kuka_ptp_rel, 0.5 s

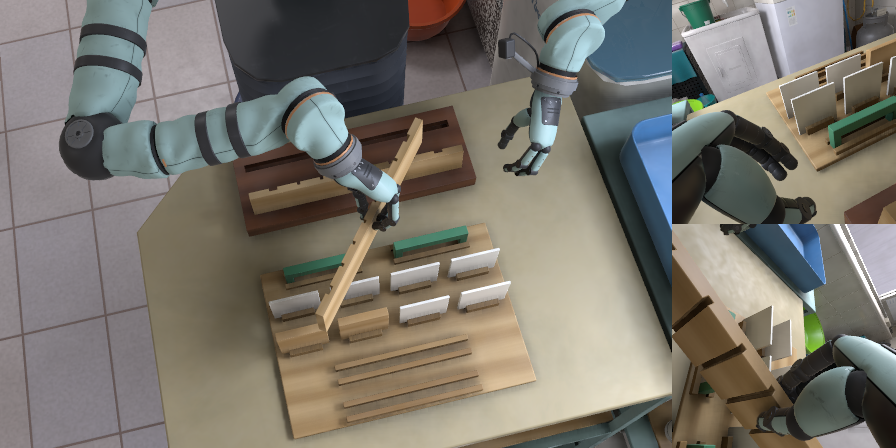R joints 83 42 -58 112 81 -89 53, 513 -1 147, 20 -14 -97, 58 82 0, 7, tips 13 29 106, 18 49 106, 3 48 105. L joints 37 93 -38 135 66 -41 92, 445 223 99, -1 -50 -86, -100 0 1, 26, tips 13 -20 104, 18 -58 105, 4 -58 105. Torso joints 177. Base. Camera 974 -102 1232, -39 4 -92, 22 97 -5

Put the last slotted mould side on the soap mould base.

R: PTP_REL {A1 -4.06, A2 4.10, A3 3.06, A4 7.72, A5 6.83, A6 7.48, A7 -21.02}
R: GRIP(0.0)
L: GRIP(26.3)
